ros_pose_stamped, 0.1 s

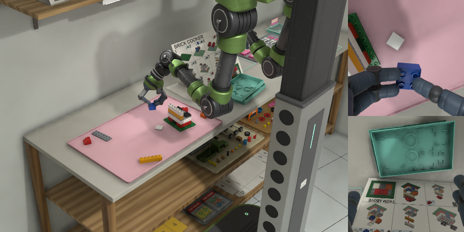R 463 -400 997, 0 0 -100, -9 100 0, 126, tips 0 -75 146, 12 74 147, -12 74 147. L 525 176 900, 7 1 -100, 53 84 4, 14, tips 0 16 129, 12 -15 131, -12 -15 131. Base. Camera -833 1528 2034, 57 -63 -53, -74 -68 1
right_pose: {position: {x: 0.4634, y: -0.4003, z: 0.9971}, orientation: {x: 0.044, y: -0.999, z: 0.001, w: 0.001}}
right_gripper: {position: 0.1261}
right_thumb: {thumb_x: 0.0000, thumb_y: -0.0749, thumb_z: 0.1456}
right_index: {index_x: 0.0115, index_y: 0.0737, index_z: 0.1467}
right_middle: {middle_x: -0.0115, middle_y: 0.0737, middle_z: 0.1467}
left_pose: {position: {x: 0.5252, y: 0.1760, z: 0.9003}, orientation: {x: 0.279, y: 0.960, z: 0.013, w: 0.030}}
left_gripper: {position: 0.0145}
left_thumb: {thumb_x: 0.0000, thumb_y: 0.0164, thumb_z: 0.1293}
left_index: {index_x: 0.0115, index_y: -0.0151, index_z: 0.1309}
left_middle: {middle_x: -0.0115, middle_y: -0.0152, middle_z: 0.1309}
base: {forward: 0.0000, left: 0.0000, turn_left: 0.000}

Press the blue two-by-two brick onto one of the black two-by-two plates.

right_pose: {position: {x: 0.4634, y: -0.4001, z: 0.9972}, orientation: {x: 0.044, y: -0.999, z: 0.001, w: 0.002}}
right_index: {index_x: 0.0115, index_y: 0.0736, index_z: 0.1467}
right_middle: {middle_x: -0.0115, middle_y: 0.0736, middle_z: 0.1467}
left_pose: {position: {x: 0.5091, y: 0.1297, z: 0.9089}, orientation: {x: 0.484, y: 0.875, z: 0.011, w: 0.023}}
left_gripper: {position: 0.0000}
left_thumb: {thumb_x: 0.0000, thumb_y: 0.0074, thumb_z: 0.1239}
left_index: {index_x: 0.0115, index_y: -0.0082, index_z: 0.1273}
left_middle: {middle_x: -0.0115, middle_y: -0.0083, middle_z: 0.1272}
base: {forward: 0.0002, left: -0.0001, turn_left: 0.000}
